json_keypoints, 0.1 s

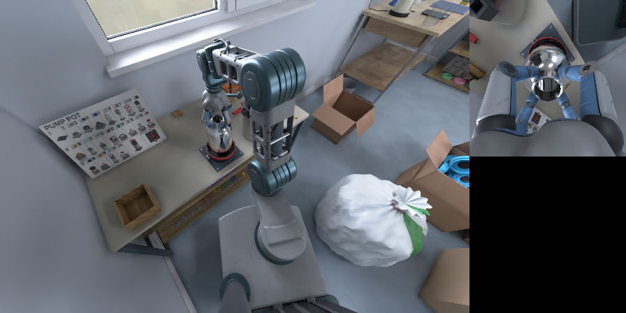R 548 151 251, 0 0 -100, -59 81 0, 56, tips 0 -37 157, 38 0 157, 0 38 158, -38 0 158. Base. Camera 9 153 788, 53 -8 -84, -14 -99 0
{"arm": {"points": [547.7, 151.0, 371.3, 570.1, 120.2, 251.2, 525.3, 182.1, 251.3], "thumb": [0.0, -37.0, 157.5], "index": [38.4, 0.0, 157.3], "middle": [0.0, 38.4, 157.6], "ring": [-38.2, 0.0, 157.6]}, "base": [0.0, 0.0, 0.000]}

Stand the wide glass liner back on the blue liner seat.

{"arm": {"points": [547.7, 151.0, 371.0, 576.1, 111.9, 250.9, 519.2, 190.5, 251.1], "thumb": [0.0, -47.6, 157.2], "index": [47.9, 0.0, 157.3], "middle": [0.0, 47.5, 157.7], "ring": [-48.0, 0.0, 157.6]}, "base": [-0.1, 0.0, 0.000]}
